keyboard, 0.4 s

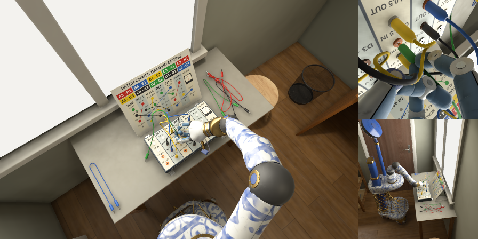R -1 899 284, -77 64 3, -64 -77 2, 12, tips 0 28 102, 6 1 142, -7 1 143. Base. Camera 995, 1 93 37, 100 -1 0

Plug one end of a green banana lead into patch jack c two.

> f13 z10
